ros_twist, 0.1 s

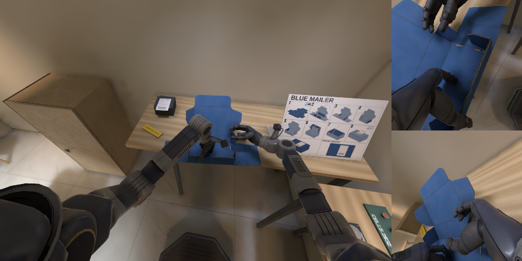R 614 -93 97, -9 98 -17, 98 6 -20, 48, tips 15 16 124, 24 78 125, 6 78 125, -10 40 67, -22 39 59. L 502 30 35, -32 16 -93, -84 42 36, 89, tips 17 5 124, 21 -99 126, 6 -97 125, -10 -41 65, -21 -39 58. Base. Camera 109 12 666, 65 11 -75, 16 -99 0

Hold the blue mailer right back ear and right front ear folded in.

right_twist: {linear: {x: -0.060, y: 0.000, z: -0.016}, angular: {x: 0.01, y: -0.04, z: 0.04}}
right_gripper: {position: 0.048}
right_thumb: {thumb_x: 0.000, thumb_y: 0.000, thumb_z: 0.000}
right_index: {index_x: 0.000, index_y: 0.000, index_z: 0.000}
right_middle: {middle_x: 0.000, middle_y: 0.000, middle_z: 0.000}
right_ring: {ring_x: 0.000, ring_y: 0.000, ring_z: 0.000}
right_little: {little_x: 0.000, little_y: 0.000, little_z: 0.000}
left_twist: {linear: {x: 0.000, y: 0.000, z: 0.000}, angular: {x: 0.00, y: 0.00, z: 0.00}}
left_gripper: {position: 0.087}
left_thumb: {thumb_x: 0.000, thumb_y: 0.000, thumb_z: 0.000}
left_index: {index_x: 0.000, index_y: 0.000, index_z: 0.000}
left_middle: {middle_x: 0.000, middle_y: 0.000, middle_z: 0.000}
left_ring: {ring_x: 0.000, ring_y: 0.000, ring_z: 0.000}
left_little: {little_x: 0.000, little_y: 0.000, little_z: 0.000}
cmd_vel: {linear: {x: 0.000, y: 0.000}, angular: {z: 0.00}}
